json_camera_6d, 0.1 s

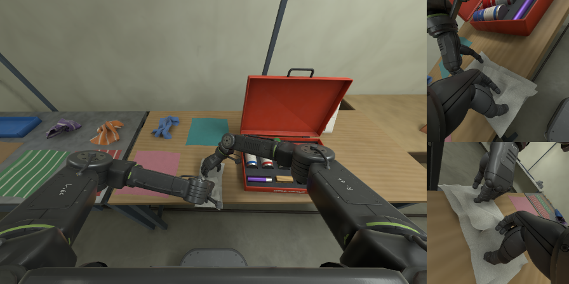R -5 152 703, -1 66 75, -90 32 -29, 50, tips 14 8 104, 18 71 105, 3 71 105, -11 71 102, -23 73 92. L -22 240 621, -6 79 61, -33 56 -76, 15, tips 13 -20 105, 12 -59 105, 5 -37 62, -8 -34 56, -18 -33 50. Base. Head 0 49. Camera 643, 0 -66 -75
{"right": {"position": [-0.005, 0.152, 0.703], "rotation": [0.433, 0.683, -0.588, -0.901, 0.321, -0.292], "gripper": 0.050, "thumb": [0.014, 0.008, 0.104], "index": [0.018, 0.071, 0.105], "middle": [0.003, 0.071, 0.105], "ring": [-0.011, 0.071, 0.102], "little": [-0.023, 0.073, 0.092]}, "left": {"position": [-0.022, 0.240, 0.621], "rotation": [0.942, 0.249, -0.224, -0.328, 0.558, -0.762], "gripper": 0.015, "thumb": [0.013, -0.020, 0.105], "index": [0.012, -0.059, 0.105], "middle": [0.005, -0.037, 0.062], "ring": [-0.008, -0.034, 0.056], "little": [-0.018, -0.033, 0.050]}, "base": [0.000, 0.000, 0.000], "head": [0.002, 0.851]}

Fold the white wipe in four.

{"right": {"position": [-0.005, 0.154, 0.705], "rotation": [0.434, 0.681, -0.590, -0.901, 0.320, -0.293], "gripper": 0.048, "thumb": [0.014, 0.011, 0.105], "index": [0.018, 0.070, 0.105], "middle": [0.003, 0.071, 0.106], "ring": [-0.011, 0.071, 0.102], "little": [-0.023, 0.073, 0.092]}, "left": {"position": [-0.023, 0.245, 0.619], "rotation": [0.942, 0.249, -0.224, -0.328, 0.555, -0.764], "gripper": 0.015, "thumb": [0.013, -0.020, 0.105], "index": [0.012, -0.059, 0.105], "middle": [0.005, -0.037, 0.062], "ring": [-0.008, -0.034, 0.056], "little": [-0.018, -0.033, 0.049]}, "base": [0.000, 0.000, 0.000], "head": [0.004, 0.850]}
